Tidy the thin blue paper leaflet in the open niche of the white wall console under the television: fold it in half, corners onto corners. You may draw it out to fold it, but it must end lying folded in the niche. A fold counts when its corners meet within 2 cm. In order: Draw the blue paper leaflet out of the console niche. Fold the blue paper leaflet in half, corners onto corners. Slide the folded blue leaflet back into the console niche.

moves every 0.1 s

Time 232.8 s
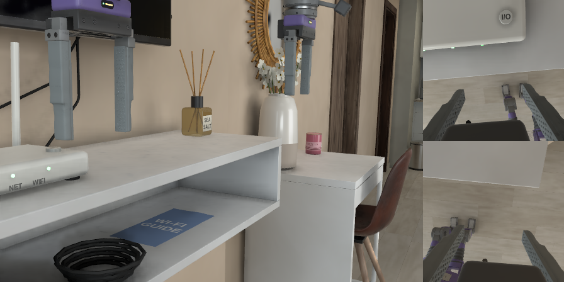C508 R546507480500600500550500587080e616466409 L471515379500600500550500587080e559472331

R500500500500500500497 L500500500500500500497
R498504498501499502500 L506502502505500503500
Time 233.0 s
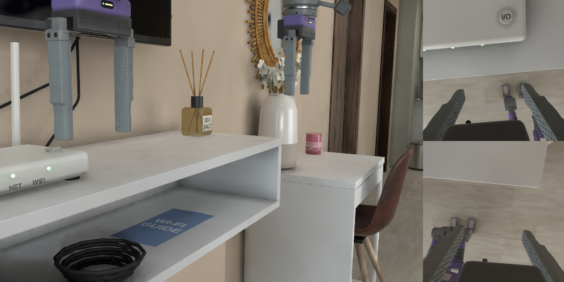C508 R546507480500600500550500587078e616466409 L471516379499600501550500587080e559472331

R496509495501498505500 L517505505514500509500
R495512491502497509496 L526508507521499514495
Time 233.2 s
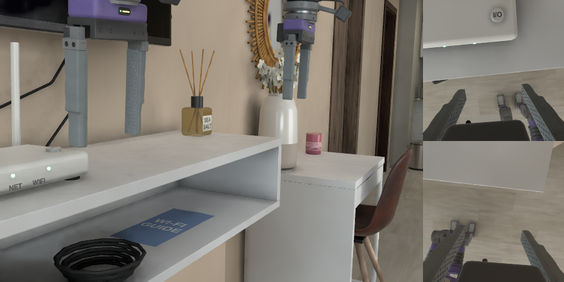C508 R544509478495600501548502588073e618465407 L475517380491599513550493586072e568466326

R494515489503496511500 L531510509524498517500
R492517489503495511495 L530512513526497518495
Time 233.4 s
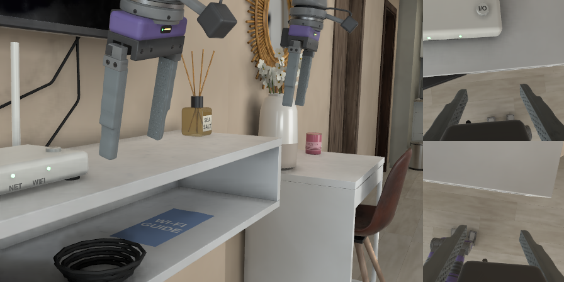C508 R543513476486599503545503589068e623462403 L482520383478593531550483585067e584460318

R490518489503496512500 L525515519527496520500
R489519489503496512496 L520517523527495520495
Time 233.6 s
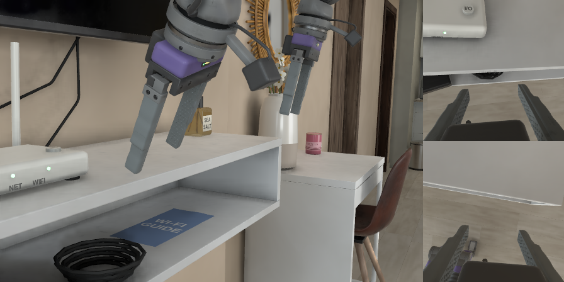C508 R541517473477597505542505591064e627460398 L487523387464580548551474582062e598457310

R490520488504496512500 L519517525527495520500
R490520488504496512496 L518518526527494519496
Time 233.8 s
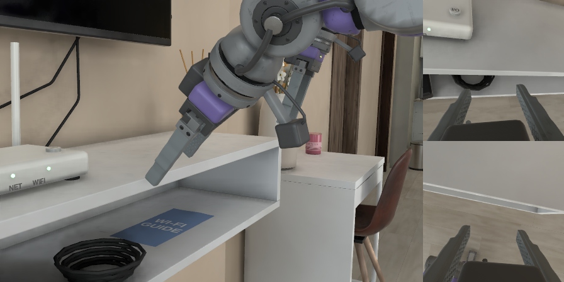C508 R539521471469595507539506592060e631459394 L491527393451563561552465578058e606458305

R490519488504496512500 L517519526526493517500
R490519489505497512496 L516520526525493514495
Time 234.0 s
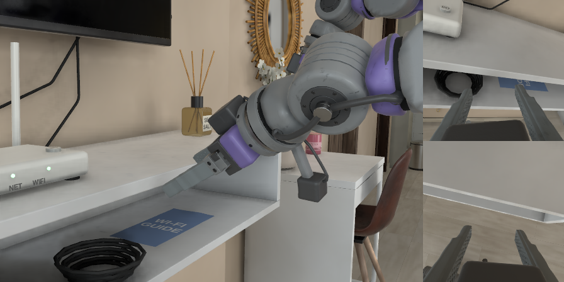C508 R536525468460591509535506593056e634458391 L495531398441543568553456573053e607458303

R490519489505497511500 L516521526524493512500
R491517489504497510496 L515521523521493509495
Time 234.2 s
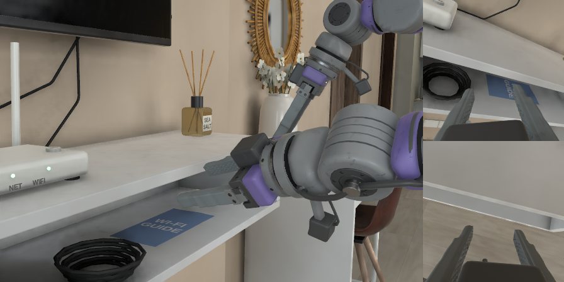C508 R534530466452587512533505594052e637458388 L499536403435526571553448567048e600457306

R493512493503498507500 L512516517515495505500
R496508496502499505500 L508510512510497503500
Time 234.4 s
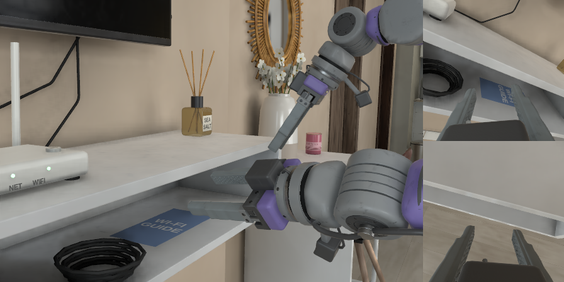C508 R533532464448585513532505595052e639458386 L501539407431516571552443564048e592458313

R497507496501499504500 L506508509507497502500
R497507496501499504500 L506509509506497501500
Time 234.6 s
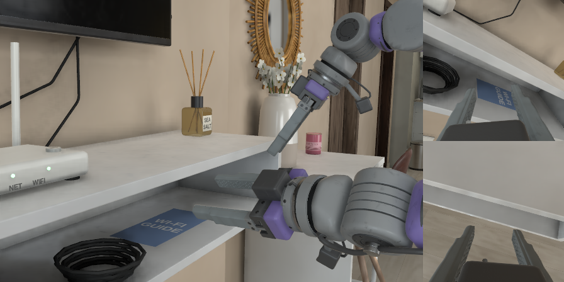C508 R532533464446583513531505595052e640458386 L502540409429511570552441562048e587459317

R497506496502499504500 L505509509506497501500
R496508495502499504495 L506511512508495500496
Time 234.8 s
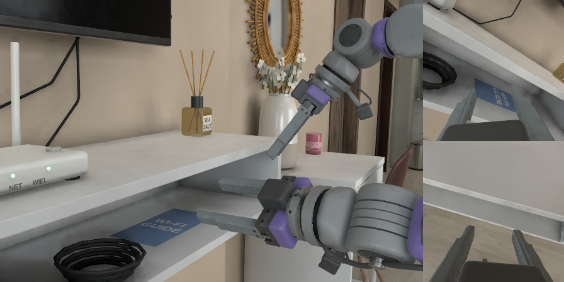C508 R532535463443581514530504595052e640457385 L503542411427507568550438560048e583460322

R494513492503498507500 L511517520512492499500
R491518490505498510491 L516524527515490498492
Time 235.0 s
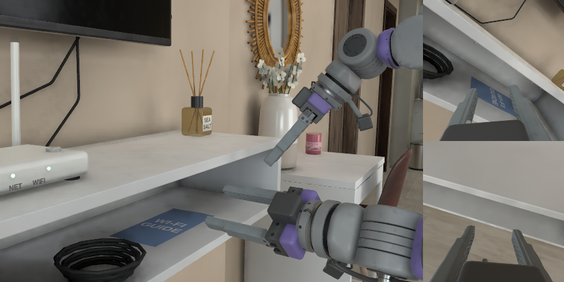C508 R530538461438577516528503596044e641457385 L506547416423501564546431557039e577464332

R490520489505498511500 L518529531514488496500
R491519488505499510497 L517529530512486493497
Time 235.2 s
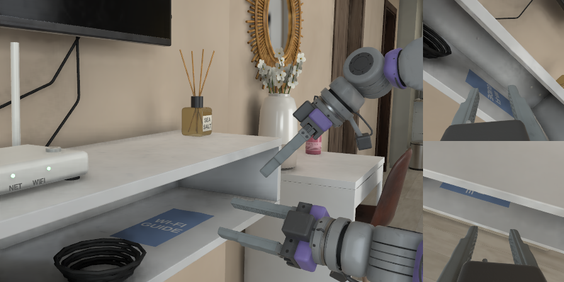C508 R528543458432571518527502596040e641457384 L510553422417498556538424553036e573472347

R493516489504499509500 L515527526508487492500
R495512491503499507500 L512521519505489493500
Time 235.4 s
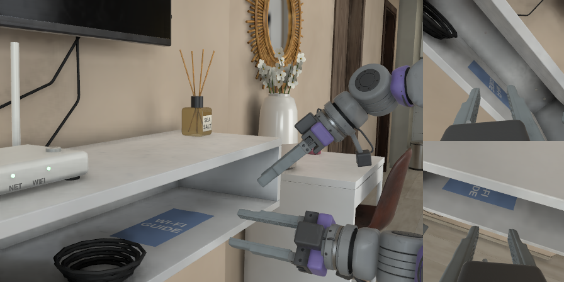C508 R526546456427566520526500596040e641457385 L514559427412500548528419552036e575477356

R497506496 L506511510
hold
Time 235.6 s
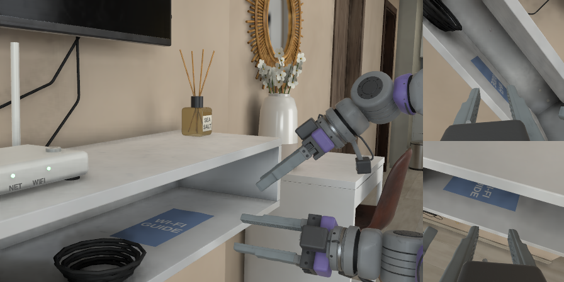C508 R526547456426564520526500597040e641457385 L515560429411501545525418552036e576479360

hold
hold
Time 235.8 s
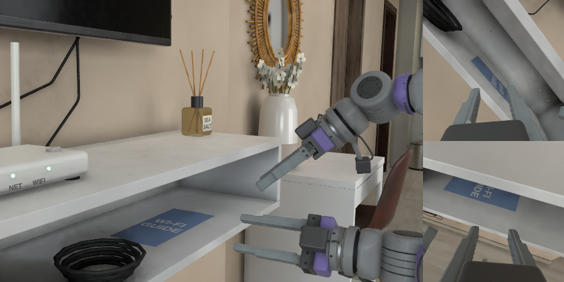C508 R526547455426565520526500597040e641457385 L514560429411501545525418552036e576479360

R475513510503501511500
R451526520506502520500 L500500501
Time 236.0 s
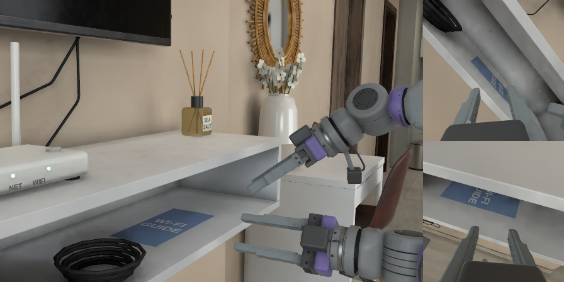C508 R519550458420555523527500596040e636458389 L515560429411501546525418552036e576479360

R444529523505502519500
R449525521504502514500
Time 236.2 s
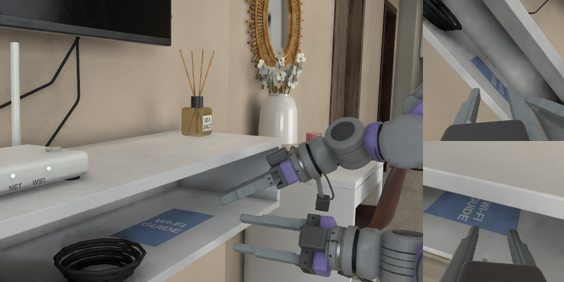C508 R507556463414544526528500596040e622462400 L514560429411502546525418552036e576479360

R457519516502502508500
R464515514
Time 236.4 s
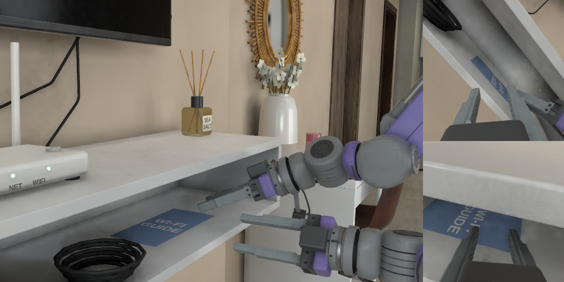C508 R498560467412539527530500595040e612467407 L515560429411501546525418552036e576479360

R470513511500501500500
R476511509
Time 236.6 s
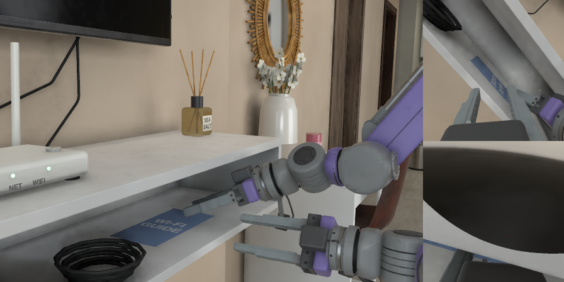C508 R492563469412539528530500595040e607471410 L514560429411501546525418552036e576479360

R483509506500500498500
R489509504499500497500
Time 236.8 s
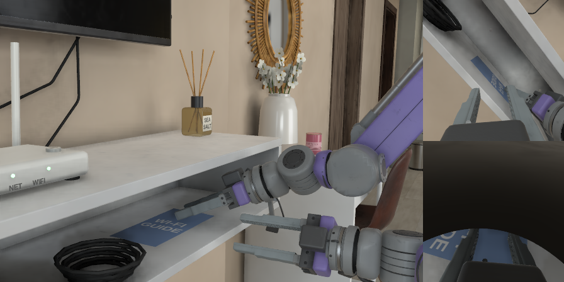C508 R488565470413541528530500595040e604473411 L514560429411501546525418552036e576479360

R494506502
hold
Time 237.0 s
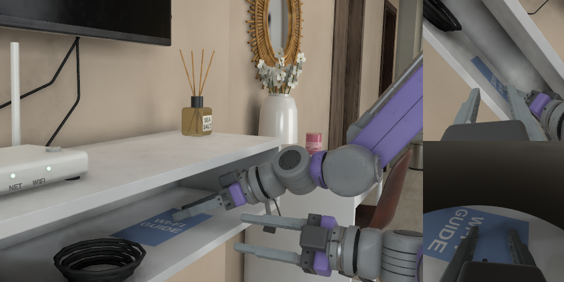C508 R488566471413542528531500595040e603474412 L515560429411501546525418552036e576479360

hold
R501502500
R509502498
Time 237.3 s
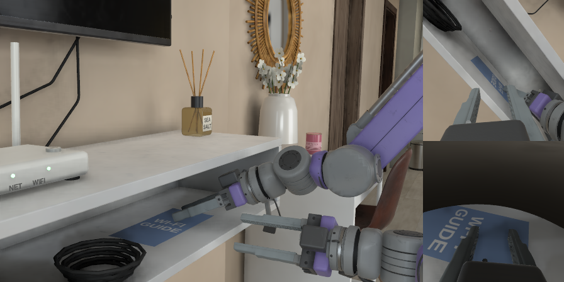C508 R488566471413542528531500595040e603474412 L515560429411501546525418552036e576479360

R519502495
R529502493
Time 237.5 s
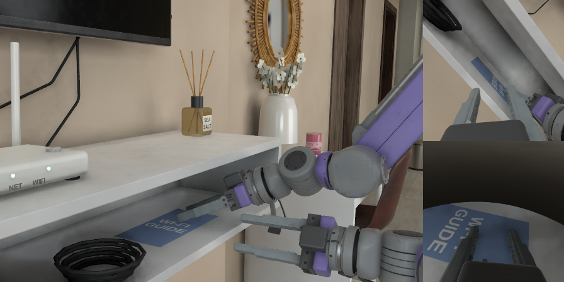C508 R491566470413541528531500595040e604472411 L514560429411501546525418552036e576479360

R534502492
R536502492 L500500500
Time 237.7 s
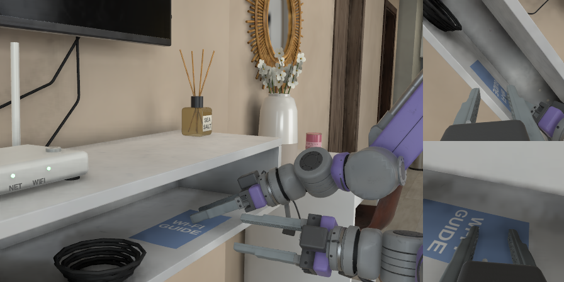C508 R498566468413541528531500595040e607470410 L515560429411501546525418552036e576479360

R536502491
R533502492
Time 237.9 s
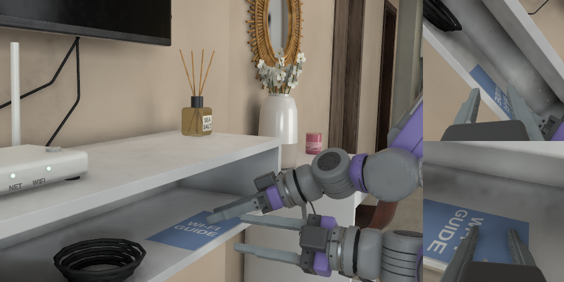C508 R506566466413541528531500595040e611468409 L515560429411501546525418552036e576479360

R527502494
R517502496
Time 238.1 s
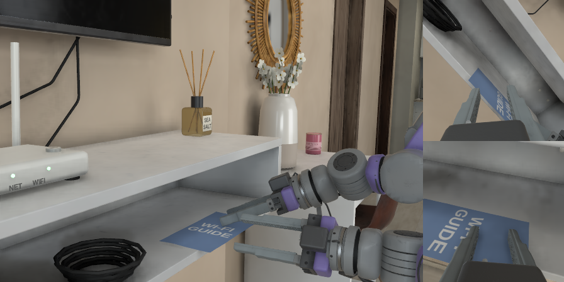C508 R511566465413541528531500595040e613467407 L515560429411501546525418552036e576479360

hold
hold
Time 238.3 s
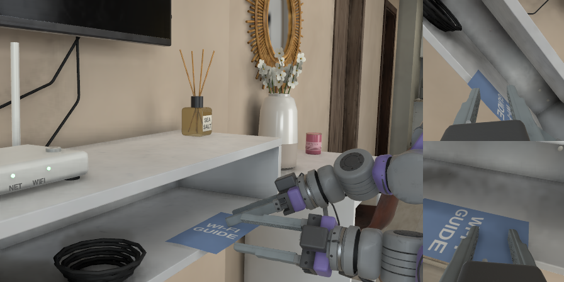C508 R513566464413541528531500595040e614466407 L515560429411501546525418552036e576479360

hold
R502494501498498494500 L499503502506500497500
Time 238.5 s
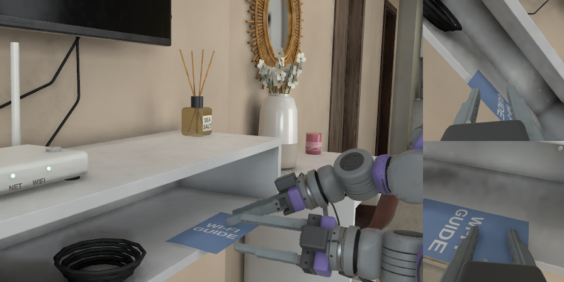C508 R513566464413541528531500595040e614466407 L515560429411501546525418552036e576479360

R504486503497496488497 L499506504512500494500
R511481510497494486500 L501507507515501493500
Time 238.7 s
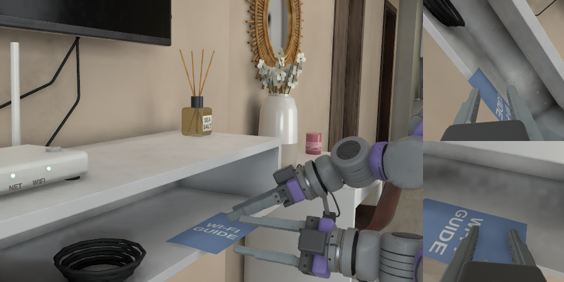C508 R514563465416549524528500596038e619464404 L514561430411501546522413544036e576480361

R516481517497492488500 L504507510515501492500
R520483520498491491500 L506507515515501492500
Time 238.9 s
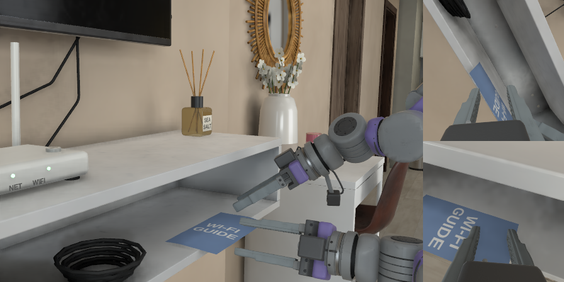C508 R517559468420557518522500598037e623462401 L515563432412501547517407534036e576482363

R521486520499489495497 L507507518514501493500
R521490518499488497500 L507507518514501493500
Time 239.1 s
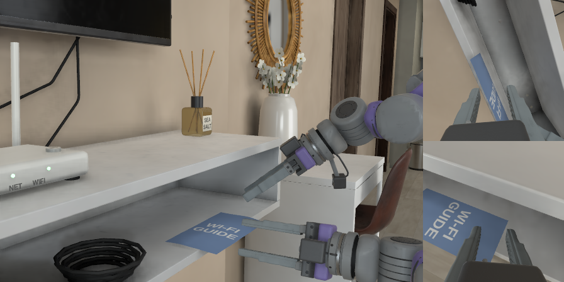C508 R522555473422561511514500599034e625461401 L517564436412501547512403523036e576484365

R521492516499486499496 L506507516514502493500
R522494514500484499500 L504507513514502492500
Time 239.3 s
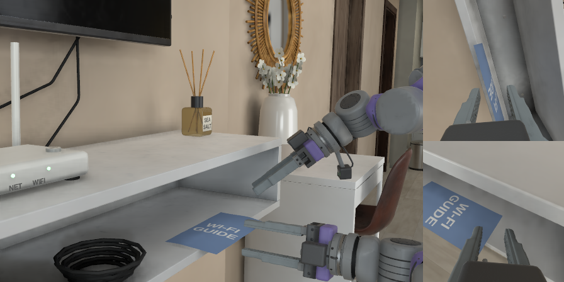C508 R526554476422562503504500600030e625462403 L518566439413500548507401513036e577486367

R521496511500484500500 L503507510513501493500
R513498506500490500500 L502504505509500496500
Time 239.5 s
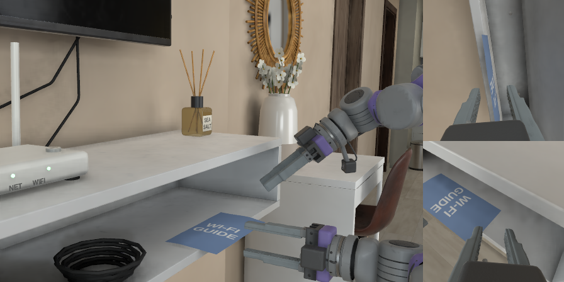C508 R531553479422562493492500600030e624463407 L519567441413501549501400503036e577487369

hold
hold
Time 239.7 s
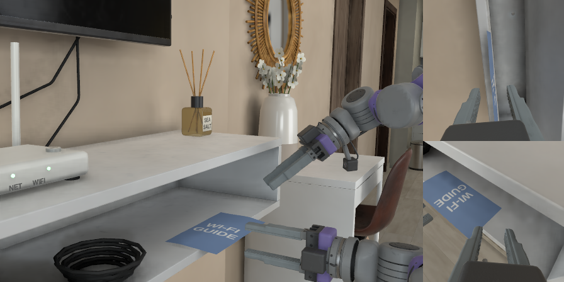C508 R532552479422562491489500599030e624463408 L519568442413500549500400500036e577488369

hold
L488501506499501500496
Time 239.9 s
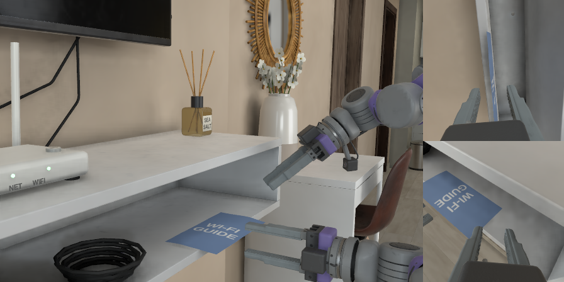C508 R532552479422562491489500599030e624463408 L519568442413500549500400500036e577488369

L478501511499501500488
R500501500 L478501511
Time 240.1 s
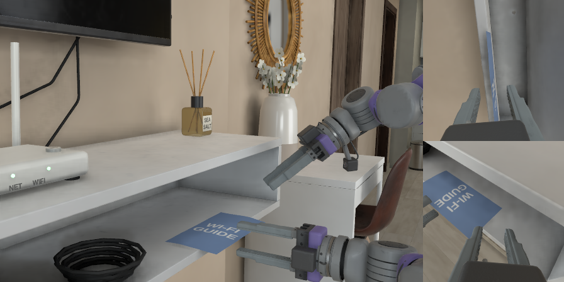C508 R532552479422562491489500599030e624463408 L514568444413500550500400500034e575488369

L484500508500500500482
L492500505
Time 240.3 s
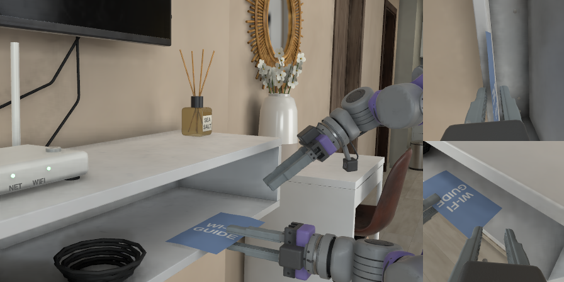C508 R532553479422562491489500599030e624463408 L511568446413500550500400500016e573489369

L497500503
hold
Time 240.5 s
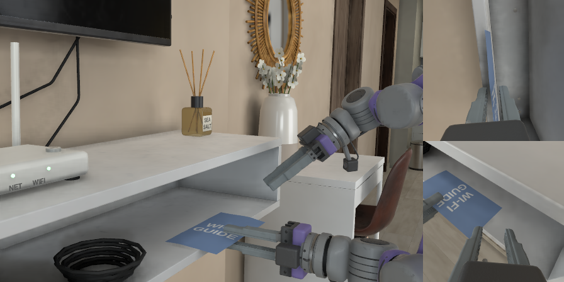C508 R532553479422562491489500599030e624463408 L510568447413500550500400500016e573489369

L499500500
L499500499500500500484
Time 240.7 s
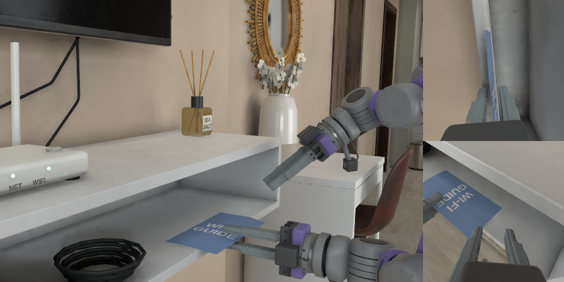C508 R532553479422562491489500599030e624463408 L510568447413500550500400500016e573489369

hold
hold
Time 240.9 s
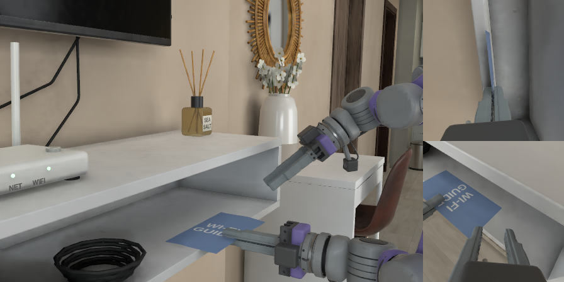C508 R532553479422562491489500599030e624463408 L510568447413500550500400500001e573489369

hold
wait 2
R487505494500504506479 L501494500496500502500
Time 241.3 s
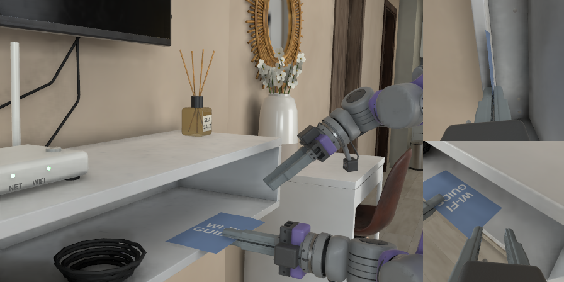C508 R532553479422562491489500599030e624463408 L510568447413500550500400500001e573489369

R474510488499508512470 L500488501491501505500
R471512488499508512500 L496487504486505509500
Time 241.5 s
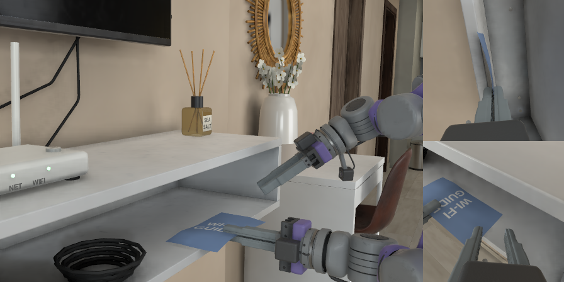C508 R527555477417555496495500600026e623464408 L510565447414500550503400507001e574487367

R474513492500507510500 L490490508482510512500
R475516496500505509500 L485494511481514514500
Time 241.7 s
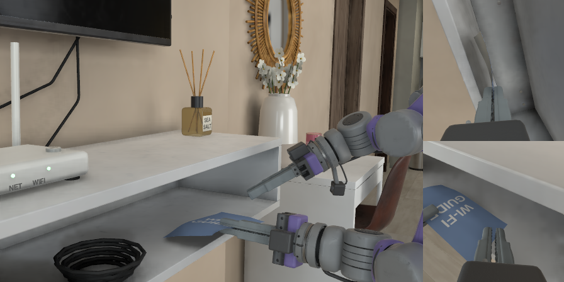C508 R521558475413549500500500600000e620465410 L508563448417500556513403519001e572485364

R477517499500503507500 L484497512480516515500
R485516501 L487500510480514516500
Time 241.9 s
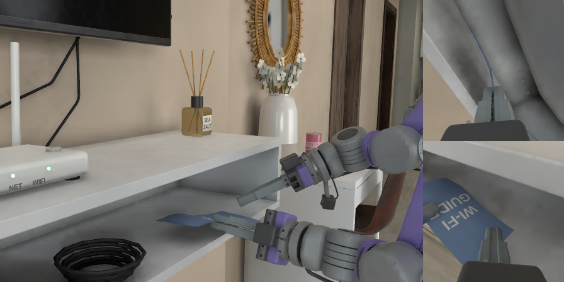C508 R516561475410544502503500600000e616468414 L504562451424500565527409531001e569485362

R493513500500501501500 L492501506481510518500
R498510500 L497500504479505521500
